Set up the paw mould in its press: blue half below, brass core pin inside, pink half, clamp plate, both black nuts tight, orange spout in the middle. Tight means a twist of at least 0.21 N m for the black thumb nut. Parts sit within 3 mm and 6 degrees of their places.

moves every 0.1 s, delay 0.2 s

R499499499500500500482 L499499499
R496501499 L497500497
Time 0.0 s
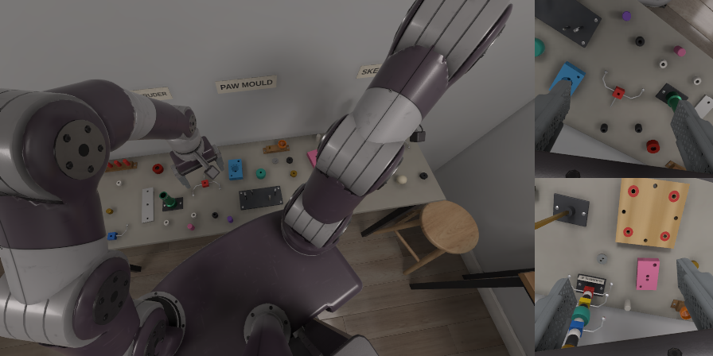C564 R582650353500600500416500446094e552542315 L457650325499600499415499447094e451542278

R492503499500501500500 L493502495
R483506500500502500500 L485505490
R473511501500503500500 L476509484500499500500
R463516502501504500500 L467513479
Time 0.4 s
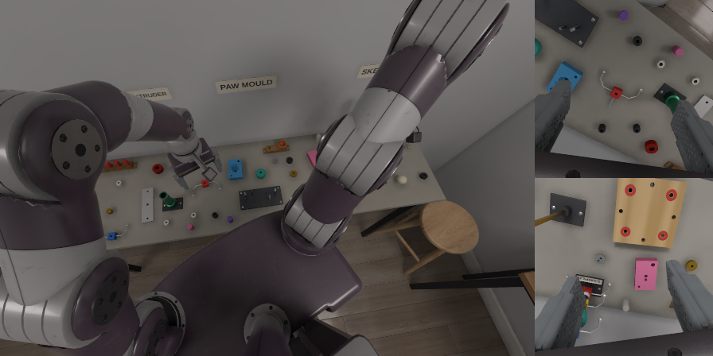C564 R578652353500600500415499448076e550542316 L453651323500600499415499447094e449542277

R455519503501505500500 L460515475500498500500
R451521503500506500500 L456516472
R450522503500506500500 L455517471500499501500
R450523504501505501500 L455517471500499501500
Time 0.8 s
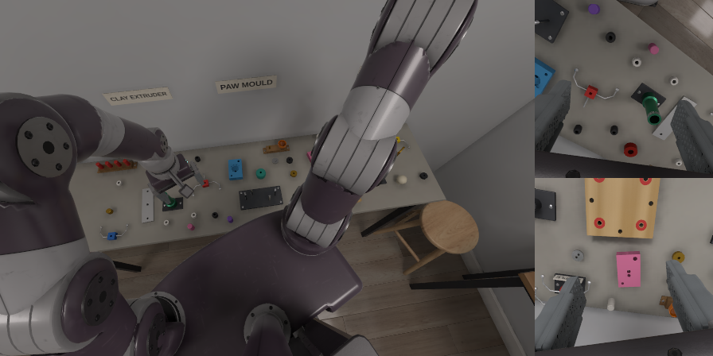C564 R560660354500600499411500454076e544544321 L437658313501600499416500445094e441542276

R449523503501505501500 L455517471500498501500
R449523503501506501500 L455518471
R449523503501506501500 L455518471500499502500
R448523503500506501500 L455517471500498502500
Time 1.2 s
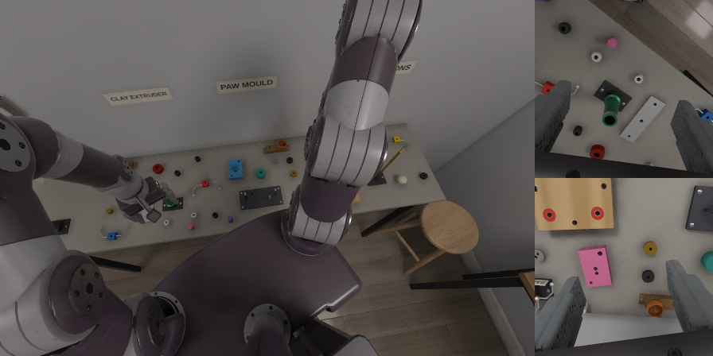C564 R538671356501600500408501462076e534549330 L418666301501600500417500444094e428545275

R448522503500506501500 L456517471
R449522503501505501500 L460516474499499501500
R449523503501505501500 L465513478499499501500
R449523503500506501500 L474509483
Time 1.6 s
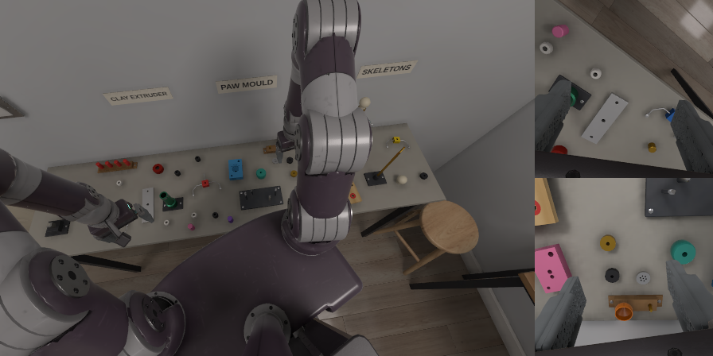C564 R517681357501600500405501470076e519557337 L400674290500600500419500442094e413550272

R450522503500506501500 L484506489500499501500
R450522503501506502500 L492503494
R450523504501506502500 L497500497
R450523504501505501500
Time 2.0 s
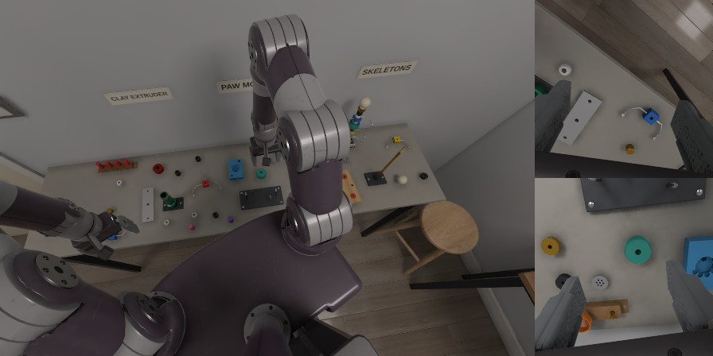C564 R495691359501600500402501479076e503567341 L392677285500600500419500441094e407553270

R450522503500505501500
R456522503500505501500
R467523502500504501500
R480521501
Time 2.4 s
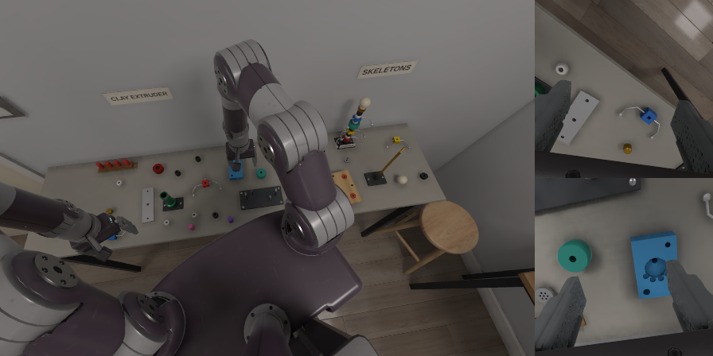C564 R474702360501600500401501487076e488578341 L391677285500600499419499441094e407553270

R491515501
R498509501
R500503500501500501500
hold
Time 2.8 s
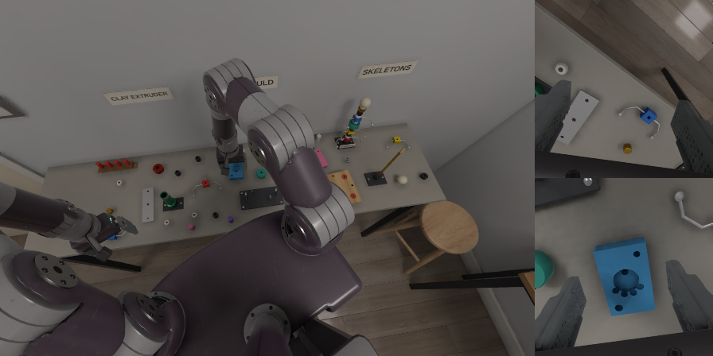C564 R469709360501600499401501489076e483586341 L391677285500600499419499441094e407553270

hold
R501499500
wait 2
R502499500 L502499499
hold
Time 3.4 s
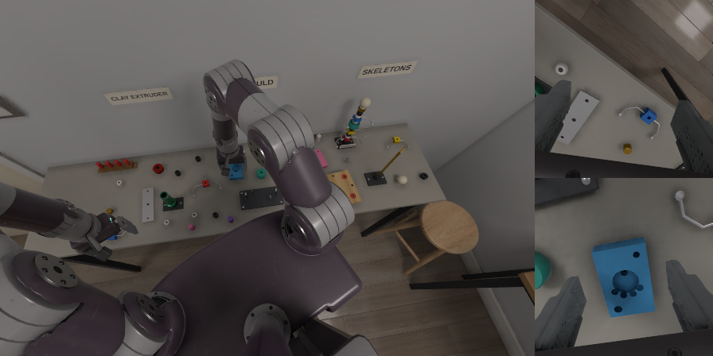C564 R469709361500600500401500489076e484586342 L391677285500600499419499441094e407553270

hold
hold
R500502499
R501505498
R501512497
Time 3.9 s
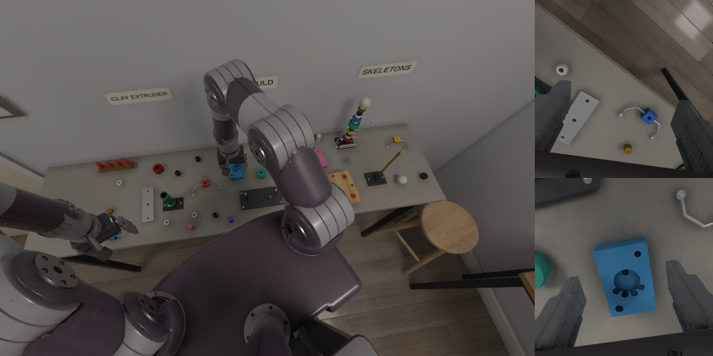C564 R469709361500600500401500489076e484586342 L392677285500600499419499441094e407553270

R501517497
R501519498
R501519499
R501514499
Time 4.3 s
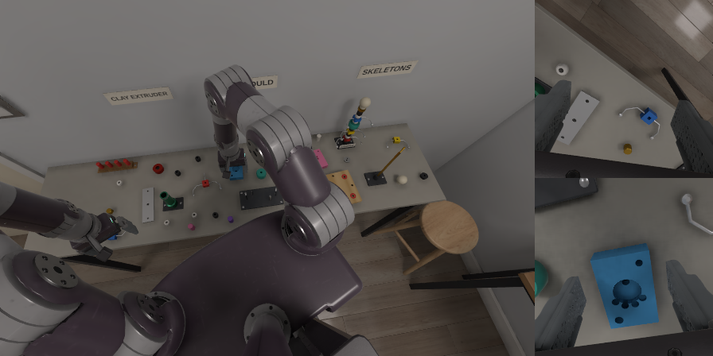C564 R469715360500600500401500489076e483593343 L392677285500600499419499441094e407553270

R501508499
R501503499
hold
hold
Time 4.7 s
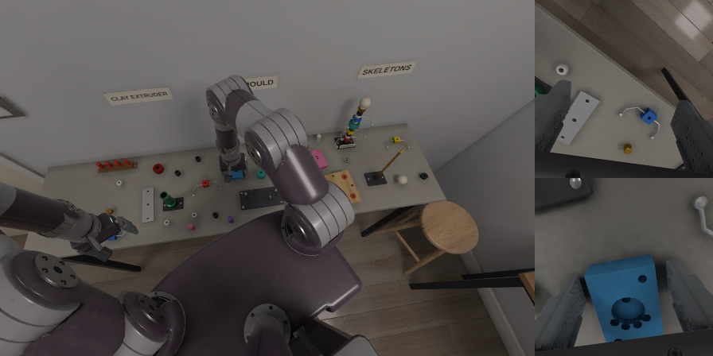C564 R469721360500600500401500489076e482597343 L392677285500600499419499441094e407553270

R501499500500500501460
R501499500500500501460
R501499499500500500460
R500499499500499500490
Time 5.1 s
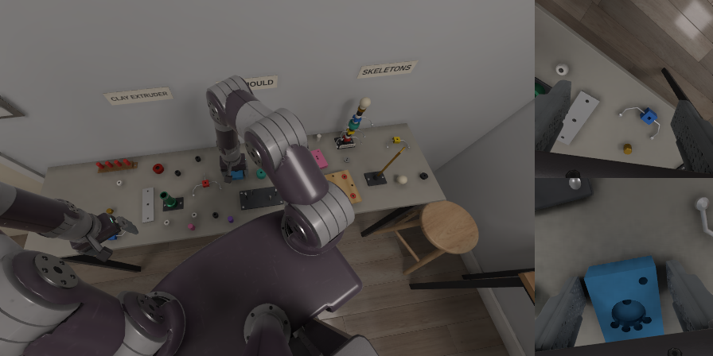C564 R469721360500600500401500489056e482597344 L392677285500600499419499441094e407553270

R500499499500500500490
R501499500500500500490
R501499500
hold
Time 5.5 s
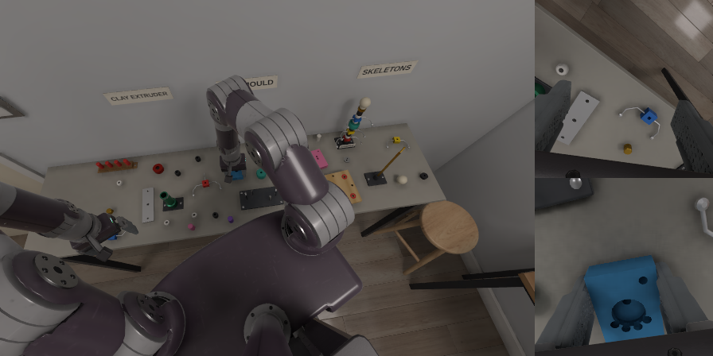C564 R469721360500600500401500488056e482597343 L392677285500600499419499441094e407553270

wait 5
R500499498
hold
hold
hold
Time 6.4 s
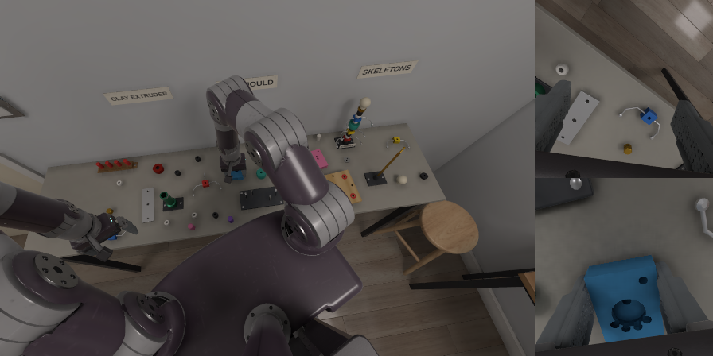C564 R469721359500600500401500488056e482597343 L392677285500600499419499441094e407553270

R501494500
R501487500
R500477499
R498467496500501500500
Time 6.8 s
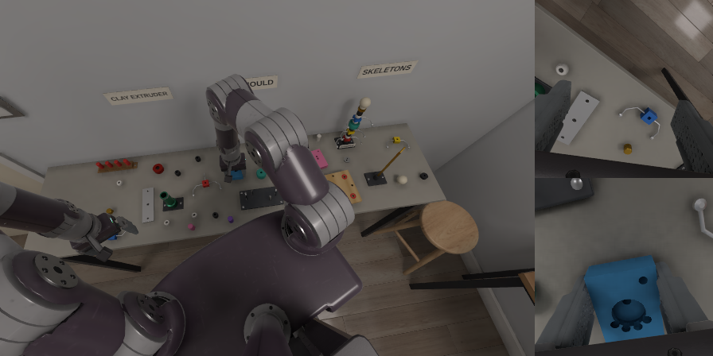C564 R469719359500600500401500488056e483594343 L392677285500600499419499441094e407553270

R491462485500506500500
R484463474500511500500
R477469465500514500500
R472475459500516500500
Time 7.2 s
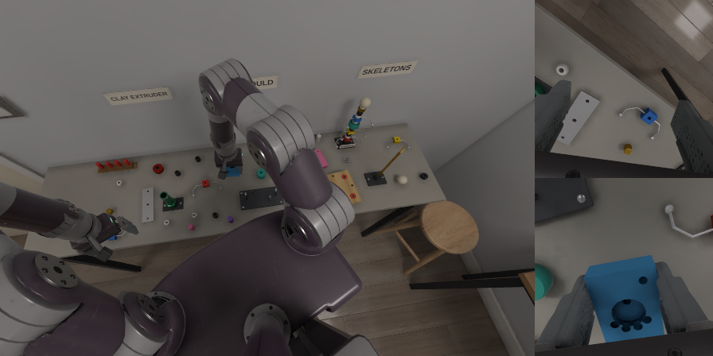C564 R465704354500600501400500497056e481580336 L392677284500600499419499441094e407553270

R471479456499517500500
R472481457499517500500
R476483463499515501500
R480485470499513501500
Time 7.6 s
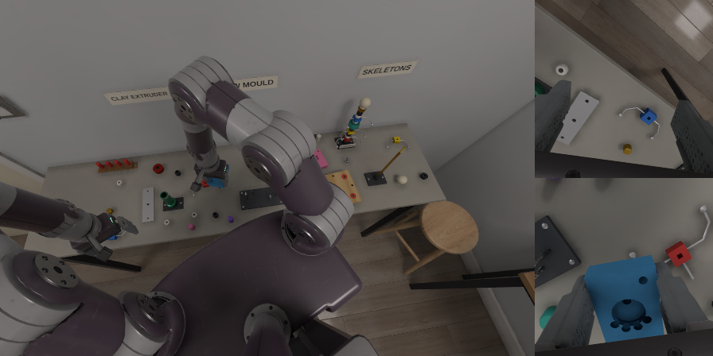C564 R453694336501600501402500522056e474571322 L392677285500600499419499441094e407553270

R487490479499509500500
R492494487500505500500
R497497493
R500499498500501501500
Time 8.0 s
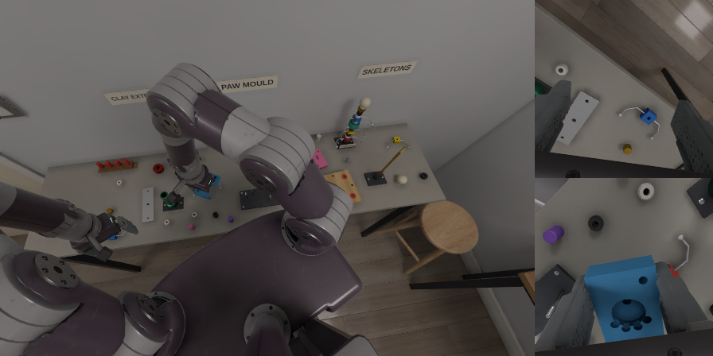C564 R447690327500600500406500535056e471568314 L392677285500600499419499441094e407553270

hold
R501499500500500500500
hold
hold
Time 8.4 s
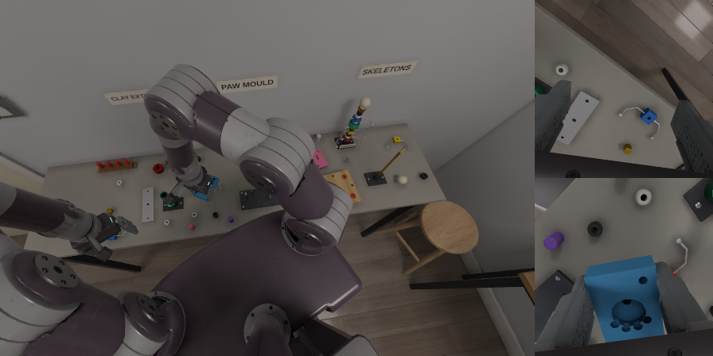C564 R446690326500600500407500536056e471568314 L392677285500600499419499441094e407553270

B500500499
B500498491
B501494477
B502490462
L503498502 B502487449
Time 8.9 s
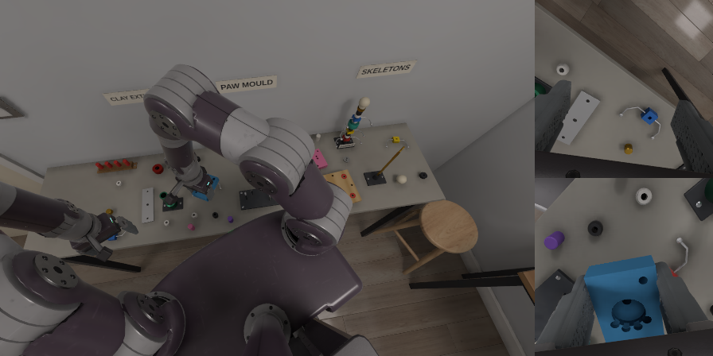C564 R447690326500600501407500536056e473568315 L392677285500600500419500441094e409553272

R503499501 B502484439
B502483433
B503483432
B503484434
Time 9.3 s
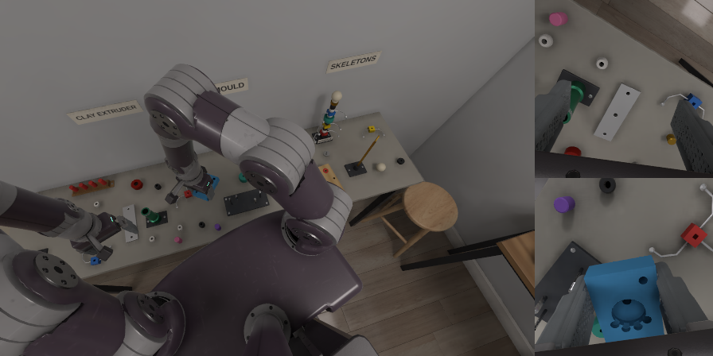C564 R447690326500600500407500536056e474567315 L392677285500600499419499441094e409553273

B502485442
B501488453
B501492467
B501496483
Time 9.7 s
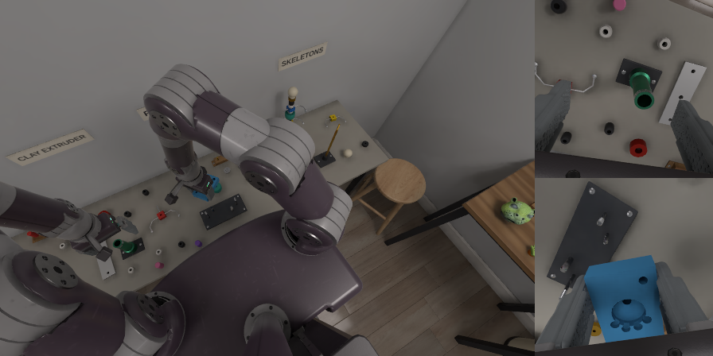C564 R447690326500600500407500536056e472567314 L392677284500600499419499441094e408553271

hold
hold
hold
hold
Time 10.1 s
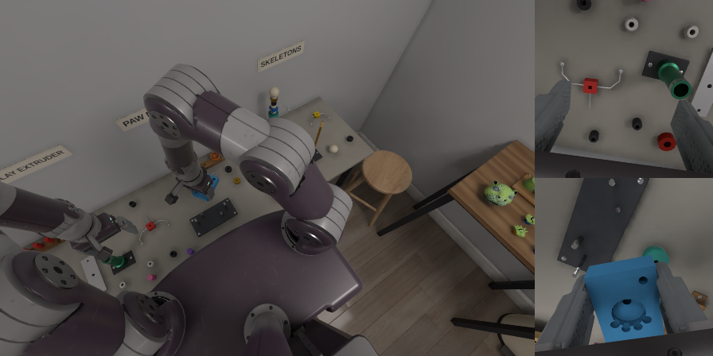C564 R446690326500600500407500536056e470567313 L392677285500600499419499441094e407553270

hold
R502499499500502500500
R501500497500504500500
R500501494500507500500
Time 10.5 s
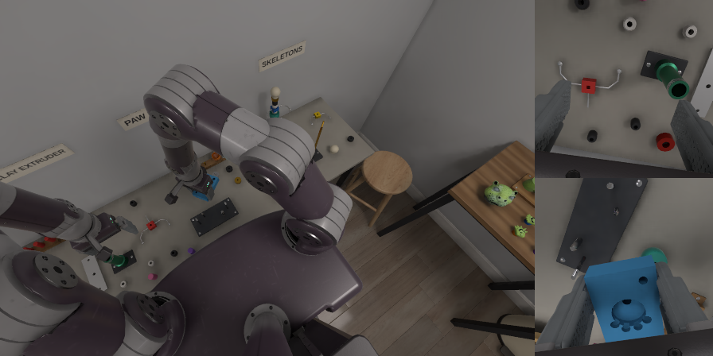C564 R446690326500600500407500536056e471567313 L392677285500600499419499441094e407553270

R500502491500511500500
R500502489500514500500
R500503487500517501500
R499503486500518501500
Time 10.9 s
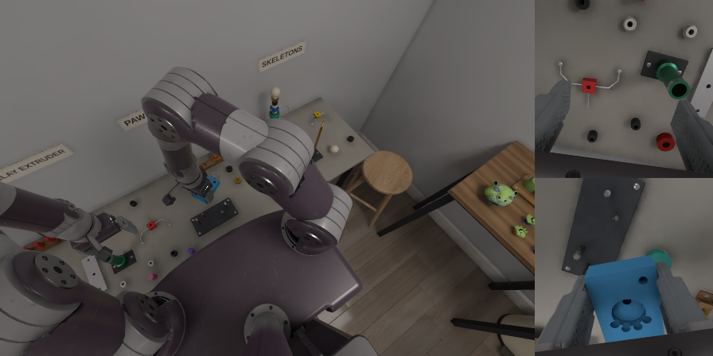C564 R446691323500600500413500549056e469568312 L392677285500600499419499441094e407553270

R499503486500518500500
R500505487500518500500
R500506487500517501500
R500509488500515501500
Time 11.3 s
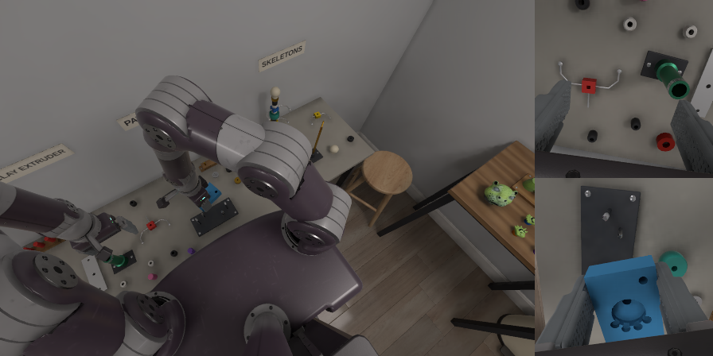C564 R446692317500600500429500571056e467570308 L392677285500600499419499441094e407553270

R500511491500512500500
R500511495500508500500
R501510497
R501506498
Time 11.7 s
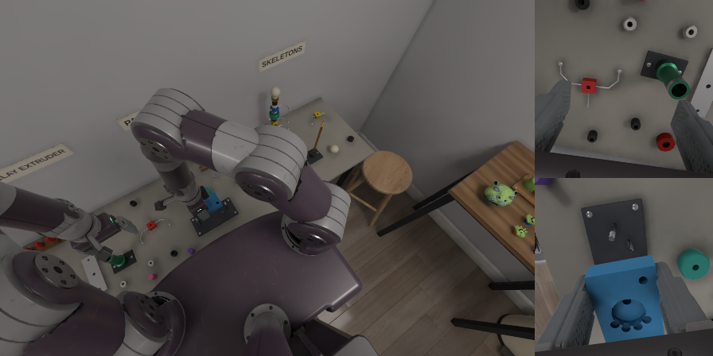C564 R445697313500600500446500584056e465573306 L392677285500600499419499441094e407553270

hold
hold
hold
hold
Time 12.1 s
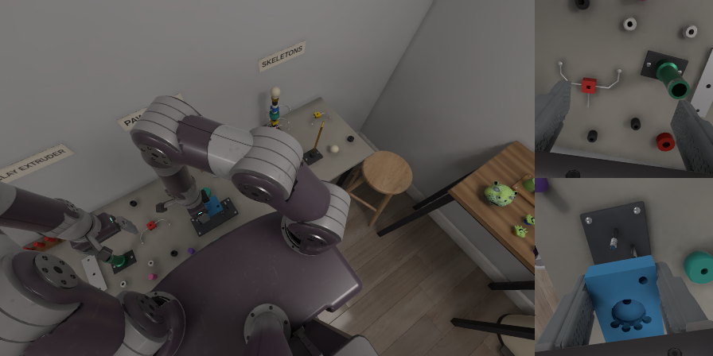C564 R445700312500600500447500585056e464575306 L392677285500600499419499441094e407553270

R502503500
R503509500
R504513499
R504515499
R503514499
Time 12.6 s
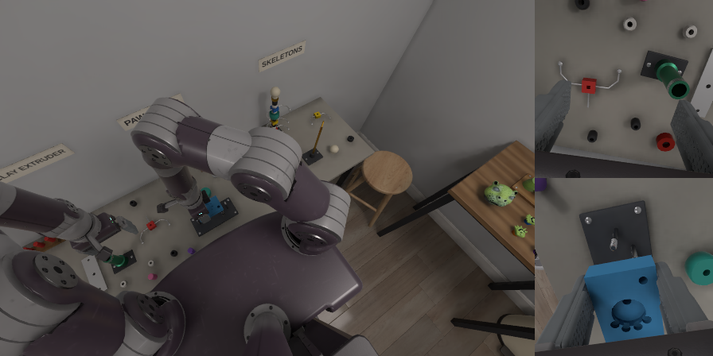C564 R446702312500600500447500585056e463578307 L392677285500600499419499441094e407553270

R502512499
R501510500
R501507500
R501503500
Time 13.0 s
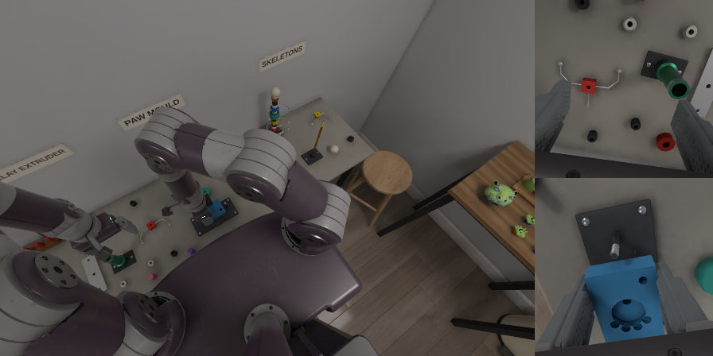C564 R446709312500600500447500585056e461584307 L392677285500600499419499441094e407553270

hold
hold
hold
hold
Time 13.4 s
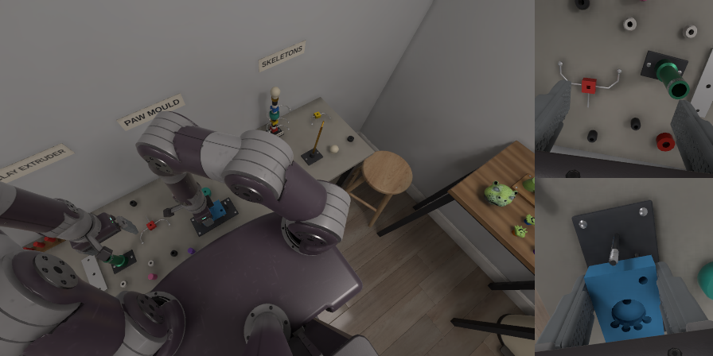C564 R446711312500600500447500585056e461585307 L392677285500600499419499441094e407553270

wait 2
R502499501
hold
R501499500
hold
R501502500
R501507500
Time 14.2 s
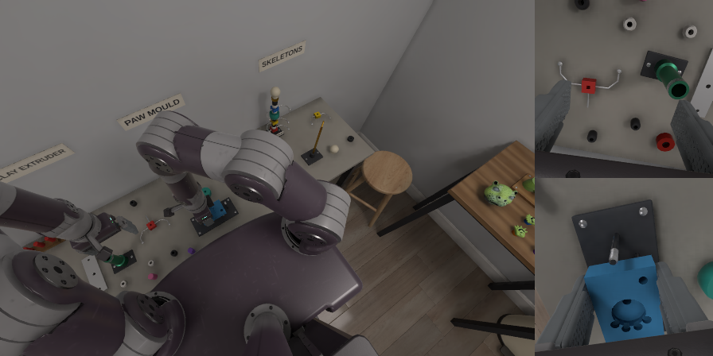C564 R446711312500600500447500585056e461585308 L392677285500600499419499441094e407553271

R501512500
R501515500
R501514500
R501510500
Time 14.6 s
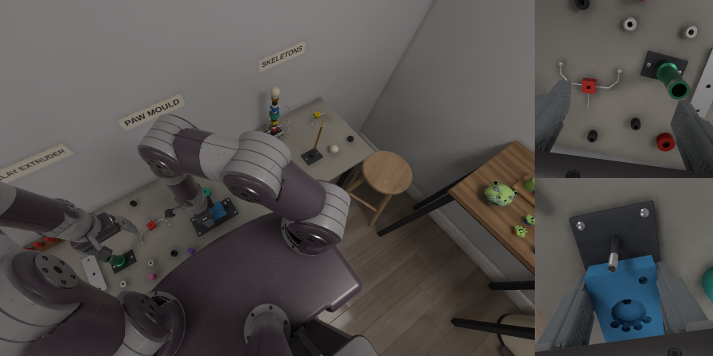C564 R446715312500600500447500585056e459590308 L392677285500600499419499441094e407553270

R501505500
hold
R501501500500500500500
hold
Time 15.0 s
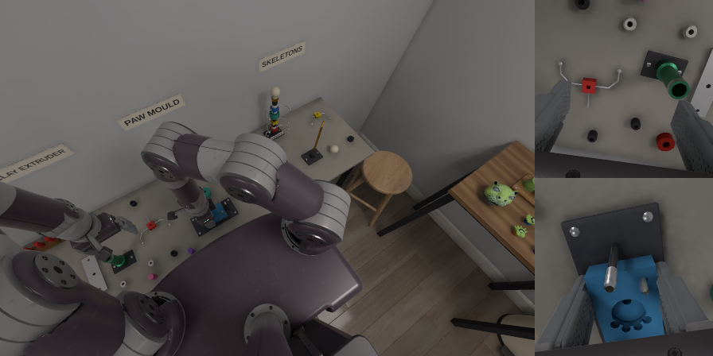C564 R446719312500600500447500585056e459592308 L392677285500600499419499441094e407553270

hold
hold
R501501500500500500514
hold
hold
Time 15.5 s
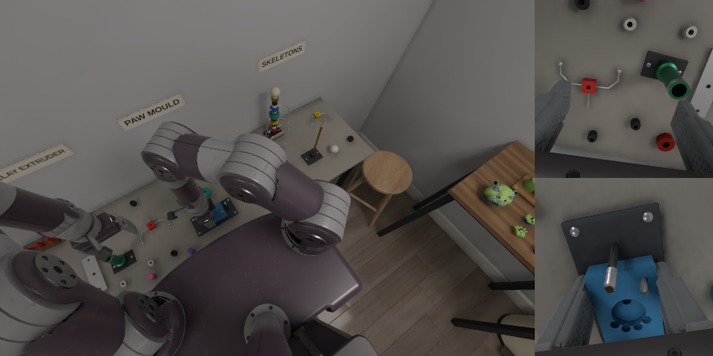C564 R446719312500600500447500585056e459593309 L392677285500600499419499441094e407553271

hold
R502496500
R502491500
R502483500
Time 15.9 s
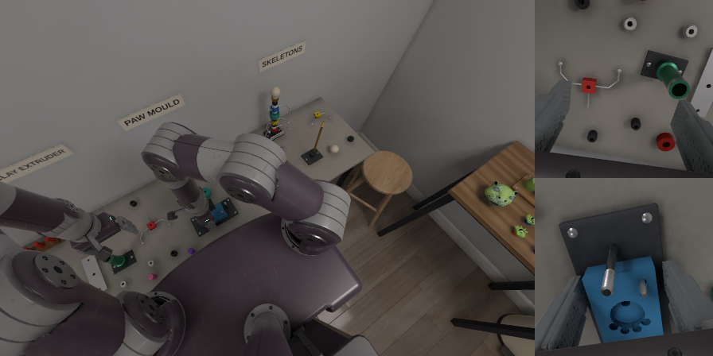C564 R446719312500600500447500585070e459592308 L392677285500600499419499441094e407553270

R501473499
R501462501500499500500
R501453503500497500500
R500459509500493500500
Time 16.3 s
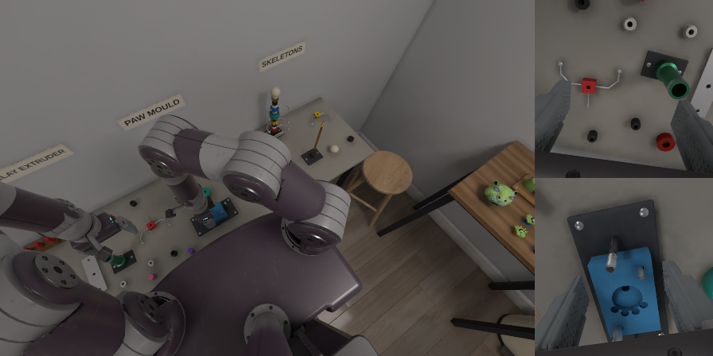C564 R446710312500600500446500584070e462582307 L392677285500600499419499441094e407553270

R499474517500486499500
R498488523500482499500
R497498524500481500500
R497501524500481500460
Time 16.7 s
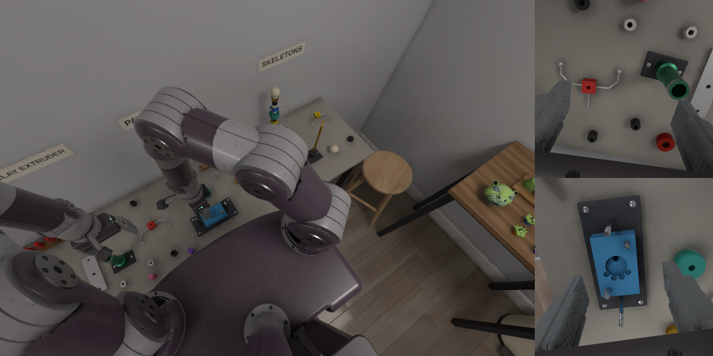C564 R445695318500600500434500575070e467572311 L392677285500600499419499441094e407553271

R498502524500482500460
R498502523500482500463
R498502523501481500500
R498503523501481500500
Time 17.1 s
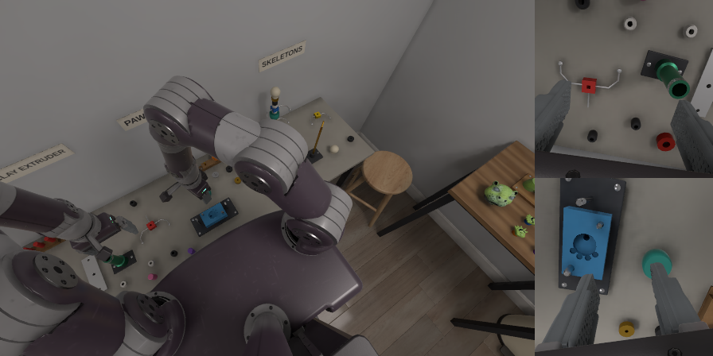C564 R444696328500600499416500554030e468574317 L392677285500600499419499441094e407553270

R498502524500482500500
R497502524500482500500
R497503523501481500500
R498502523501481500500
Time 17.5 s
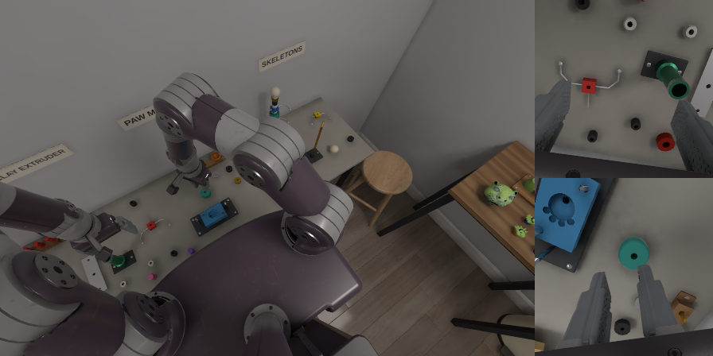C564 R442697339500600499404500528028e469578323 L392677285500600499419499441094e407553270

R498502523500481500500
R498502523500481500500
R497502523501481501500
R498502523501482501500
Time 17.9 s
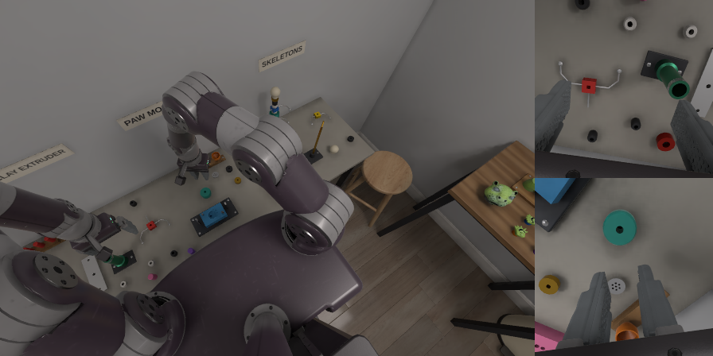C564 R440699349501600499400501498028e470583328 L392677285500600499419499441094e407553270

R498502523500482500500
R498503523500481500500
R497503523501481500500
R498505521501484500500
